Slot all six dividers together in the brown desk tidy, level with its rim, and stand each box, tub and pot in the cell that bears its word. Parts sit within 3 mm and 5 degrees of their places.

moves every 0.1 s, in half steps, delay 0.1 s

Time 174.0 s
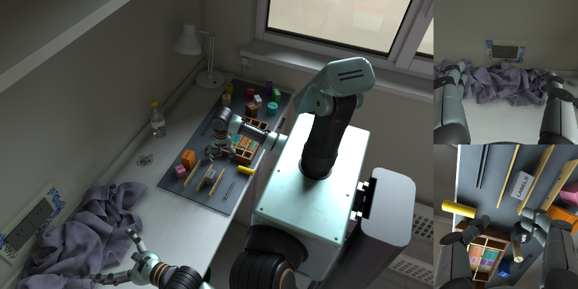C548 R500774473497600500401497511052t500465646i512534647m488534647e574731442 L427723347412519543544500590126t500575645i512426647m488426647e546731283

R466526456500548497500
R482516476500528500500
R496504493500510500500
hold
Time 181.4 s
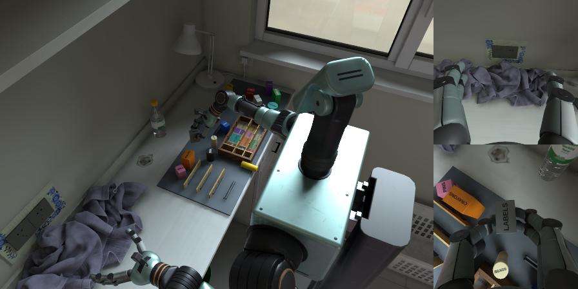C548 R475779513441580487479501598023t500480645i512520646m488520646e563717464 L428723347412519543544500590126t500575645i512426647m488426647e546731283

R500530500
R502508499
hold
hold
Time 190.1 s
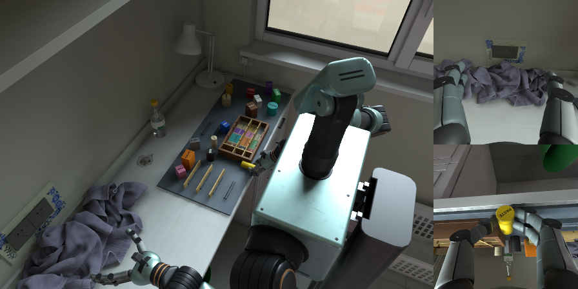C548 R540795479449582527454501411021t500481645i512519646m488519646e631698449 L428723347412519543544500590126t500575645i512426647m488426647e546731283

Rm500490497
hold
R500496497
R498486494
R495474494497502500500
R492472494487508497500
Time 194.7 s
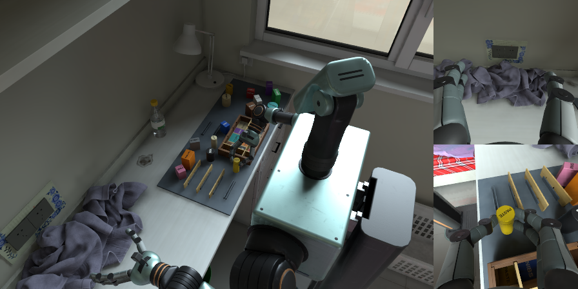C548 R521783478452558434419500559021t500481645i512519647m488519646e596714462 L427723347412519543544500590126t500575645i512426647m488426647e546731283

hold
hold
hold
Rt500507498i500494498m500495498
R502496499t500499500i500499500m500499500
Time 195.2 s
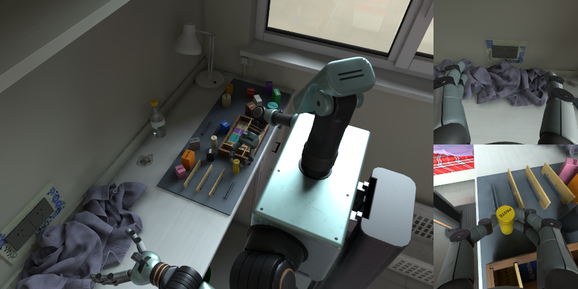C548 R521785477452558434419500559021t500480645i512519647m488519646e595715462 L427723347412519543544500590126t500575645i512426647m488426647e546731283

Rt500498500i500502500m500502500
R502496499t500498500i500503500m500503500
R500494497t500497500i500504500m500504500
R502492499t500493500i500508500m500508500
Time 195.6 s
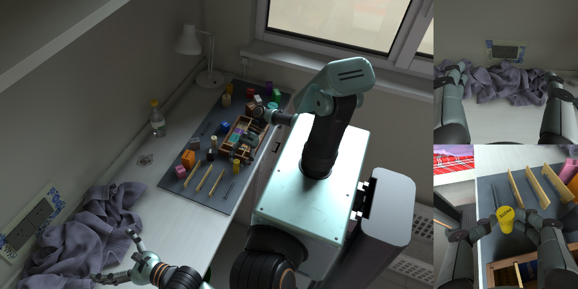C548 R521785478452558434419500559026t500478645i512521647m488521646e595715462 L427723347412519543544500590126t500575645i512426647m488426647e546731283

R508480506t500493500
R513468515502500499500
R512454521506500495500
R507448518514500491500t500499500
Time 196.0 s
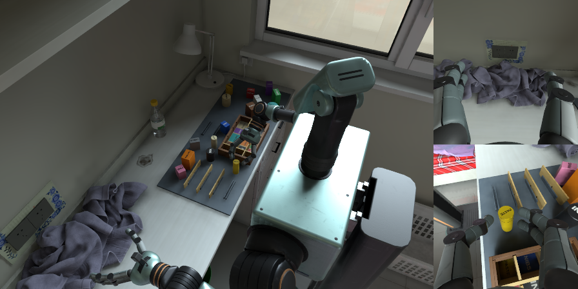C548 R523780480453559435419500559040t500471645i512528647m488528646e598713464 L427723347412519543544500590126t500575645i512426647m488426647e546731283

R488448505527500480500m500501500
R468452490540500469500
R455468475546498467500
R451482463548498467500
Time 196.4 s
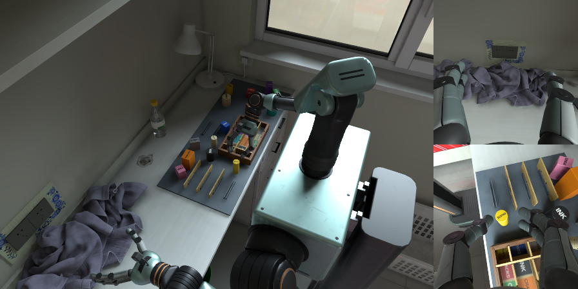C548 R520771481465579450419501559041t500470645i512529647m488529646e604703469 L428723347412519543544500590126t500575645i512426647m488426647e546731283

R454492458547500469500
R461498462544502471500
R465502464541502471500
R466504466538500474500
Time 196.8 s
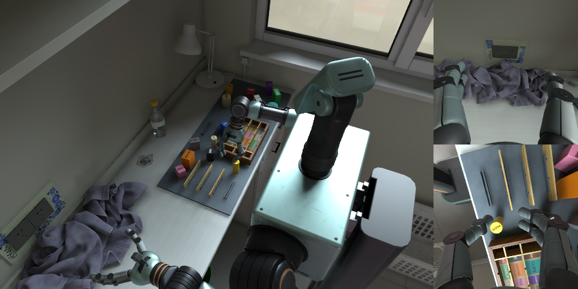C548 R511771474484596479419500559042t500470645i512529647m488529646e597714462 L427723347412519543544500590126t500575645i512426647m488426647e546731283

R469504466535500476500
R471510462527496483500
R475520458516490494500
R480536454508482504500
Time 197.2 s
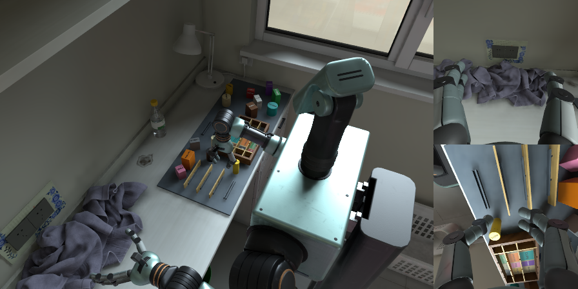C548 R504772467498600500418499557042t500470645i512529647m488529646e578732441 L427723347412519543544500590126t500575645i512426647m488426647e546731283

R478548448508478509500
R477550451506480508500
R481544461504486507500
R490528479501492504500
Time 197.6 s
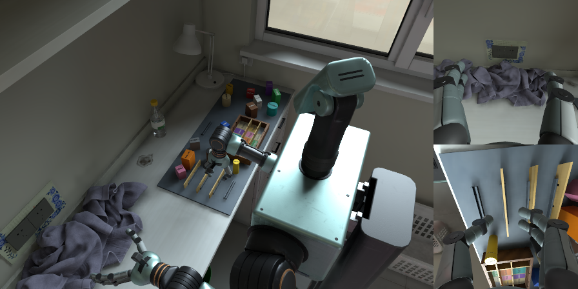C548 R499782457493600504411492545042t500470645i512529647m488529646e574736424 L428723347412519543544500590126t500575645i512426647m488426647e546731283

R498514491
hold
hold
hold
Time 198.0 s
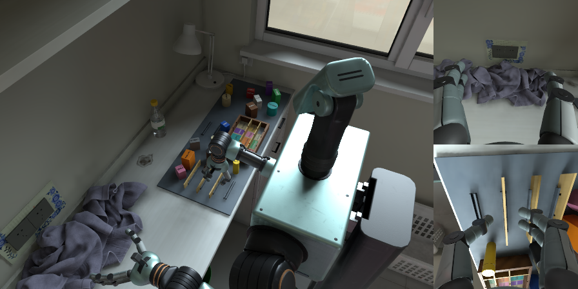C548 R498785455492600504410491543042t500470645i512529647m488529646e574737420 L427723347412519543544500590126t500575645i512426647m488426647e546731283

hold
R500514500t500505500i500494500m500495500
R499530498
R499536498t500505500
R502532499501500502500t500505500i500494500m500495500
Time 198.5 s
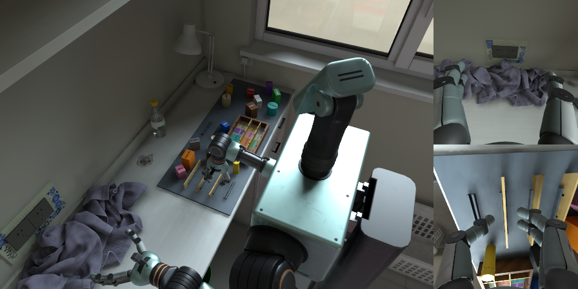C548 R498788455492600504410491543035t500474645i512525647m488526646e574737420 L427723347412519543544500590126t500575645i512426647m488426647e546731283

R502518499t500505500i500494500m500495500
Rt500505500i500494500m500495500
Rt500505500i500494500m500495500
R502498499t500505500i500494500m500495500
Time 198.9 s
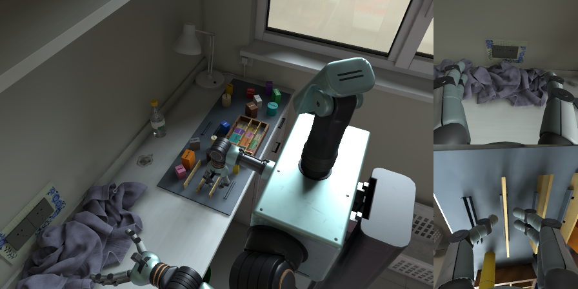C548 R498793455492600504410491543023t500479645i512519647m488521646e574737419 L427723347412519543544500590126t500575645i512426647m488426647e546731283

Rt500505500i500494500m500495500
Rt500505500i500494500m500495500
Rt500505500i500494500m500495500
Rt500505500i500494500m500495500
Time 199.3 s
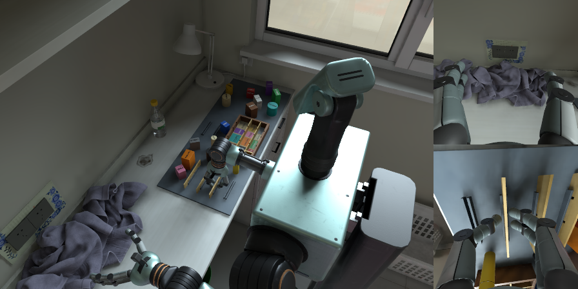C548 R498793455491600504410491543011t500485645i512512647m488515646e574737419 L427723347412519543544500590126t500575645i512426647m488426647e546731283

Rt500505500i500494499m500495500
Rt500505500m500495500
Rt500499500i500499499m500495500
R502496499m500495500
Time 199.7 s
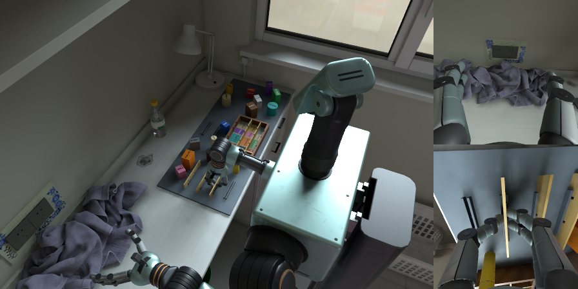C548 R498793455491600504410490543002t500490646i512508647m488509647e574737419 L427723347412519543544500590126t500575645i512426647m488426647e546731283

R502482499t500508497i500494497m500496498
R502462499t500522489i500485493m500488493
R503436500t500531481i500477488m500480488
R503416503502498499500t500531479i500474485m500477486
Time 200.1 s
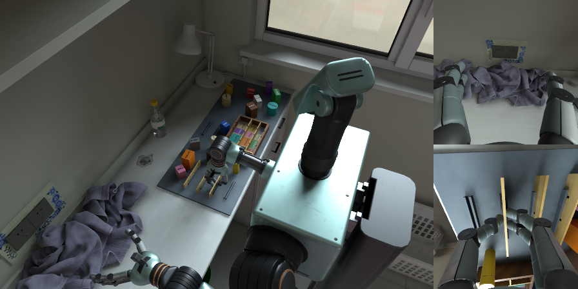C548 R498789455491600504410490543000t500491645i512507646m488507646e574737419 L427723347412519543544500590126t500575645i512426647m488426647e546731283

R507410512502486499500t500530480i500474486
R516418526500470500500
R533448555500450500500
R552482584499436498500
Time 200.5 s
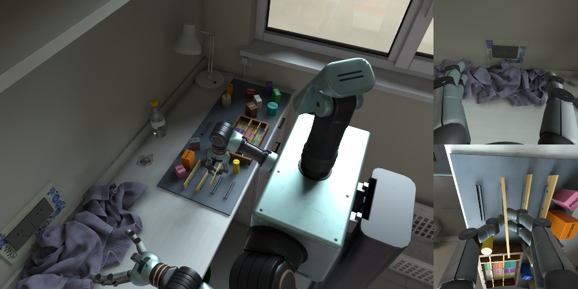C548 R499772458491600504406490533000t500492644i512507646m488507646e575736427 L427723347412519543544500590126t500575645i512426647m488426647e546731283

R559496599499430498500
R561498600500428500500
R558498600500428500500
R557498596500430500500
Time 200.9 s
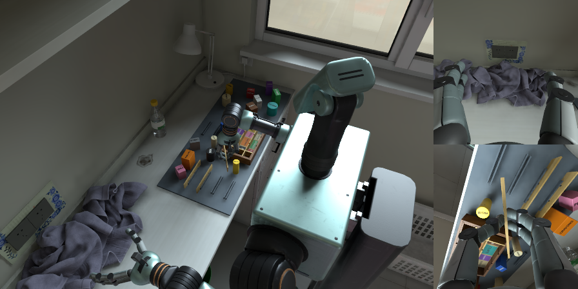C548 R510770477491600499402491485000t500492644i512507646m488507646e590723454 L427723348412519544544500590126t500575645i512426647m488426647e546731283

R557496599500428500500
R557500596500430500500
R556518594500428500500
R553536588501430502500
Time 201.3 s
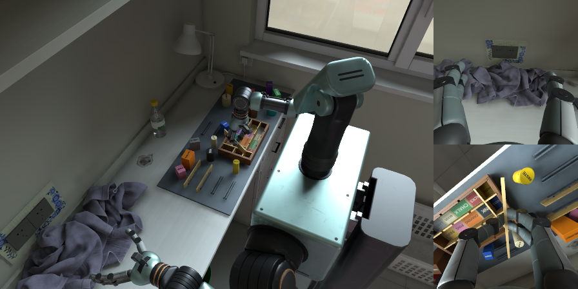C548 R522770498493600495422491439000t500492644i512507646m488507646e599706469 L427723347412519544544500590126t500575645i512426647m488426647e546731283

R540546566501442502500
R529544544503460500500
R514528520502478499500
R504508505502492499500
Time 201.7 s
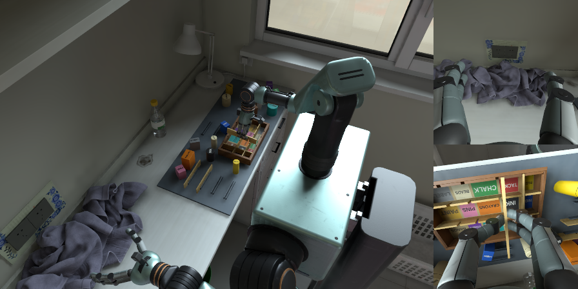C548 R531779513495600492453490412000t500492644i512507646m488507646e596706471 L427723347412519543544500590126t500575645i512426647m488426647e546731283

hold
hold
hold
hold
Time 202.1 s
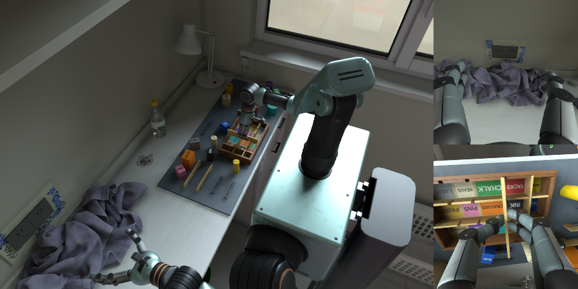C548 R531780514496600492456491410000t500492644i512507646m488507646e595707470 L427723347412519543544500590126t500575645i512426647m488426647e546731283

hold
R500500494
R499504493500502497500
R499506493502502496500
R498504494
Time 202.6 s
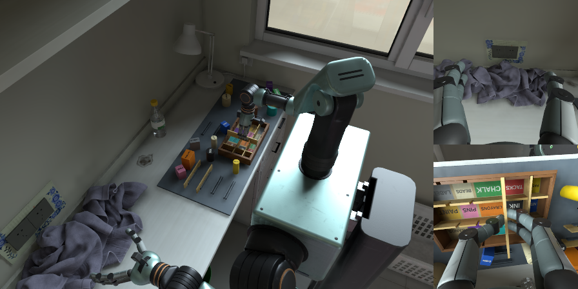C548 R531781513497600492455492411000t500492644i512507646m488507646e595708470 L427723347412519543544500590126t500575645i512426647m488426647e546731283

hold
hold
Rt500529481i500474485m500476486
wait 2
R500500497
R500504497
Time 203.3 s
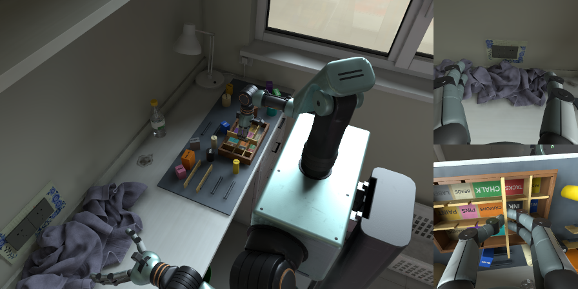C548 R531782513498600493455493411000t500492645i512507646m488507646e594709469 L427723347412519543544500590126t500575645i512426647m488426647e546731283

R500508497
R502508499499502498500
R502510499499502496500
R499514498496500493500
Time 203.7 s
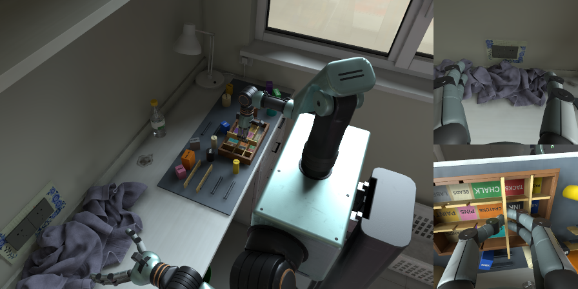C548 R531784513498600492455492411000t500492644i512507646m488507646e593710468 L428723347412519543544500590126t500575645i512426647m488426647e546731283

hold
hold
hold
hold
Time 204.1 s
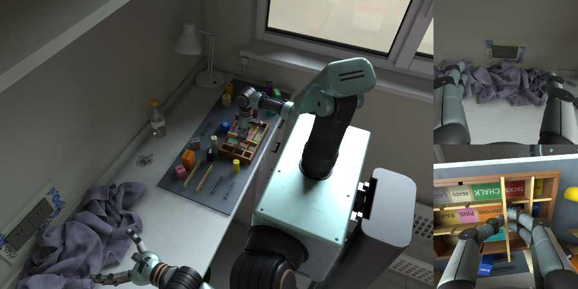C548 R531785513501600491455492411000t500492644i512507646m488507645e590712468 L428723347412519544544500590126t500575645i512426647m488426647e546731283

R499500498
R499498498
hold
R497502500500500497500
R497504500499500496500
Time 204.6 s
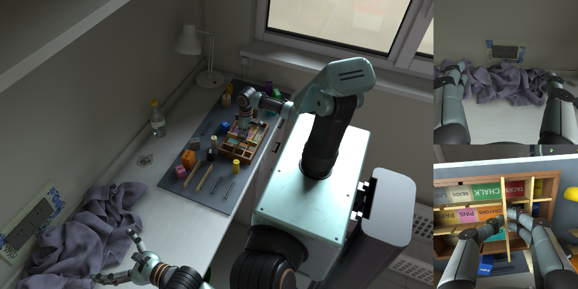C548 R531785513501600491455492411000t500492644i512507646m488507645e590712468 L428723347412519543544500590126t500575645i512426647m488426647e546731283

R499506498
R497506500498500494500
R496506501495500491500
hold
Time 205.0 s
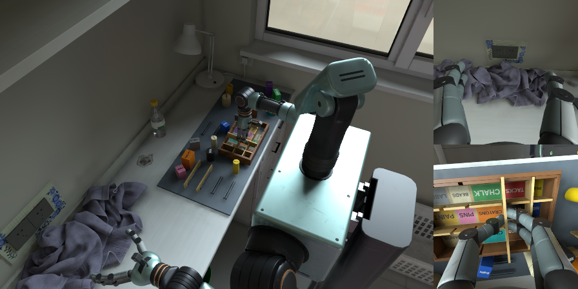C548 R531786513505599490455493411000t500492644i512507646m488507645e587713467 L428723347412519543544500590126t500575645i512426647m488426647e546731283

hold
hold
R497512500499500496500
R496522501498500494500
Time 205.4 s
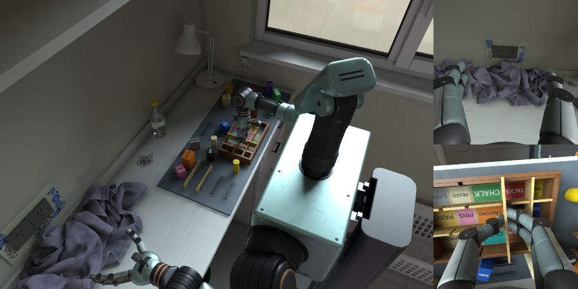C548 R531786513507599489454493411000t500492644i512507646m488507645e585714467 L428723347412519543544500590126t500575645i512426647m488426647e546731283

R497526500498500494500
R497524500
R497522500
R497518500
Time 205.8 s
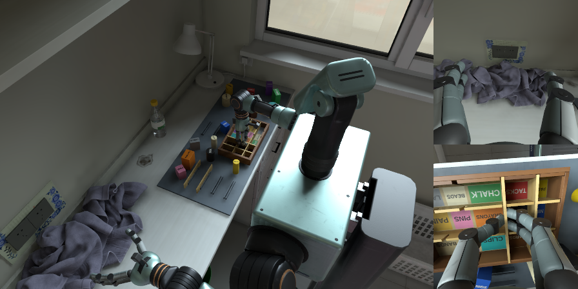C548 R531791513510599487454493411000t500493644i512507646m488507645e580716466 L427723347412519543544500590126t500575645i512426647m488426647e546731283

R499514498t500528482i500473484m500476487
hold
R499510498
R499506498
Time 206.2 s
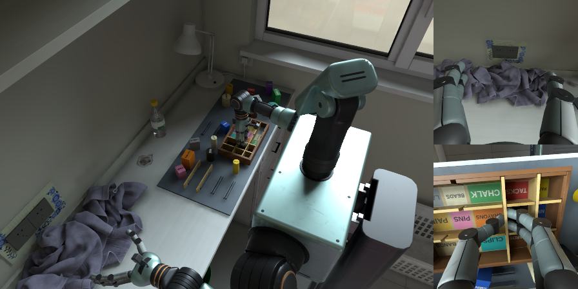C548 R531791513510599488454493411000t500493644i512507646m488507645e579716466 L428723347412519544544500590126t500575645i512426647m488426647e546731283

R499504498
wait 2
Rt500522488i500479489m500482491
R499502498t500508497i500492497m500493498
Rt500499500i500501500m500501500
R499502498t500498500i500502500m500502500
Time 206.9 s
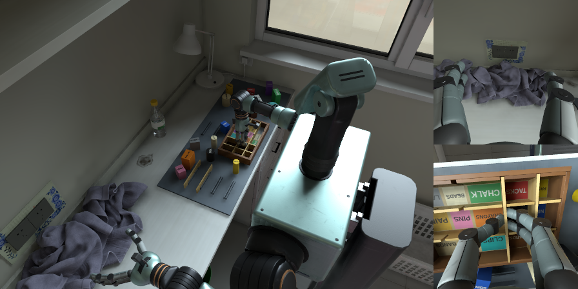C548 R530791513510599487454493411000t500492645i512507647m488508646e579716466 L428723347412519543544500590126t500575645i512426647m488426647e546731283

R499500498t500497499i500503499m500503499
R499496498t500497500i500504500m500504500
R500482497t500487500i500513500m500514501
R500468497500502500500t500489501m500516501
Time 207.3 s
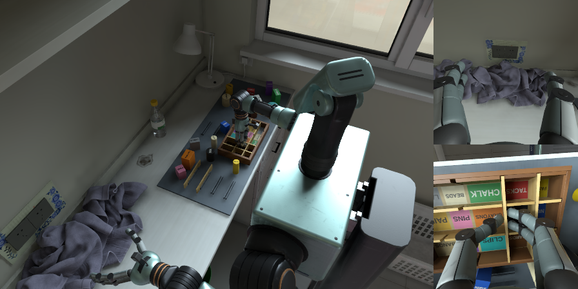C548 R530791513510599487454493411006t500488645i512511647m488511645e579716466 L427723347412519543544500590126t500575645i512426647m488426647e546731283

R494452490500510500500m500514500
R482442476501522502500m500504500
R461452454503542503500m500499500
R441470432502562506500t500499500
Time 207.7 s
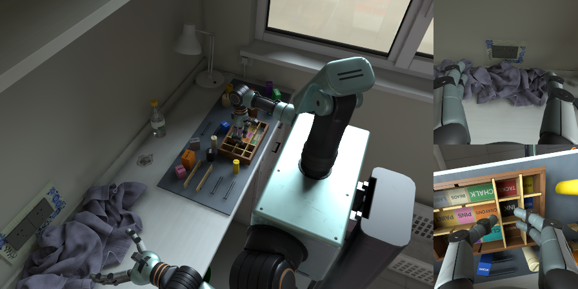C548 R527781510507599487444493417028t500478646i512522647m488525646e583714467 L427723347412519543544500590126t500575645i512426647m488426647e546731283

R433482423502572506500
R432484422504574505500
R432488422507574505500
R430492420507574505500
